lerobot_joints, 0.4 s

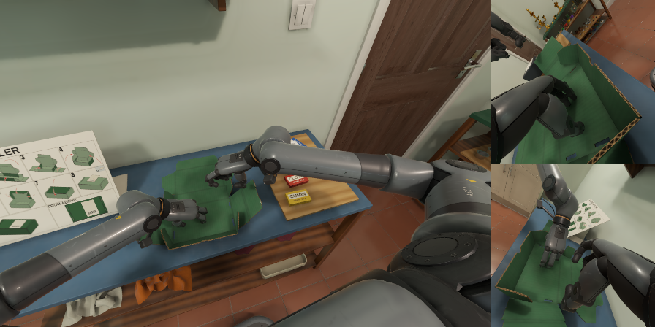R joints 28 68 -43 125 75 -42 -12, 501 -115 937, 9 15 -99, 43 88 17, 29, tips 17 15 108, 27 78 109, 6 44 75, -13 40 67. L joints 42 47 -69 104 71 -39 -40, 499 22 800, 19 -4 -98, 5 100 -3, 46, tips 16 -18 123, 27 -83 124, 6 -78 124, -13 -41 63. Torso joints 692. Base. Camera 121 -30 1447, 64 -25 -73, -37 -93 0
{"right_j1.pos": 27.5, "right_j2.pos": 67.7, "right_j3.pos": -43.0, "right_j4.pos": 124.7, "right_j5.pos": 74.8, "right_j6.pos": -42.1, "right_j7.pos": -12.3, "right_grip.pos": 30, "right_thumb_x.pos": 17.3, "right_thumb_y.pos": 15.2, "right_thumb_z.pos": 107.8, "right_index_x.pos": 26.8, "right_index_y.pos": 77.7, "right_index_z.pos": 108.9, "right_middle_x.pos": 5.6, "right_middle_y.pos": 43.7, "right_middle_z.pos": 75.2, "right_ring_x.pos": -13.1, "right_ring_y.pos": 39.9, "right_ring_z.pos": 66.5, "left_j1.pos": 42.3, "left_j2.pos": 47.0, "left_j3.pos": -69.3, "left_j4.pos": 103.8, "left_j5.pos": 71.4, "left_j6.pos": -39.1, "left_j7.pos": -39.7, "left_grip.pos": 48, "left_thumb_x.pos": 16.3, "left_thumb_y.pos": -17.7, "left_thumb_z.pos": 123.2, "left_index_x.pos": 26.9, "left_index_y.pos": -83.1, "left_index_z.pos": 124.5, "left_middle_x.pos": 5.6, "left_middle_y.pos": -77.5, "left_middle_z.pos": 124.3, "left_ring_x.pos": -13.2, "left_ring_y.pos": -40.7, "left_ring_z.pos": 63.4, "t1.pos": 692.0, "forward.pos": 0.0, "left.pos": 0.0, "turn_left.pos": 0.0}

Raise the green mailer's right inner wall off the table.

{"right_j1.pos": 20.4, "right_j2.pos": 65.2, "right_j3.pos": -49.9, "right_j4.pos": 132.9, "right_j5.pos": 48.4, "right_j6.pos": -42.7, "right_j7.pos": -5.2, "right_grip.pos": 30, "right_thumb_x.pos": 17.6, "right_thumb_y.pos": 15.5, "right_thumb_z.pos": 107.5, "right_index_x.pos": 26.8, "right_index_y.pos": 76.9, "right_index_z.pos": 109.0, "right_middle_x.pos": 5.6, "right_middle_y.pos": 44.2, "right_middle_z.pos": 75.0, "right_ring_x.pos": -13.1, "right_ring_y.pos": 39.7, "right_ring_z.pos": 66.3, "left_j1.pos": 42.0, "left_j2.pos": 46.2, "left_j3.pos": -69.8, "left_j4.pos": 101.9, "left_j5.pos": 72.4, "left_j6.pos": -38.6, "left_j7.pos": -41.5, "left_grip.pos": 48, "left_thumb_x.pos": 17.4, "left_thumb_y.pos": -18.3, "left_thumb_z.pos": 123.1, "left_index_x.pos": 26.9, "left_index_y.pos": -82.8, "left_index_z.pos": 124.7, "left_middle_x.pos": 5.6, "left_middle_y.pos": -76.8, "left_middle_z.pos": 124.3, "left_ring_x.pos": -13.2, "left_ring_y.pos": -40.7, "left_ring_z.pos": 62.5, "t1.pos": 691.2, "forward.pos": 0.0, "left.pos": 0.0, "turn_left.pos": 0.0}
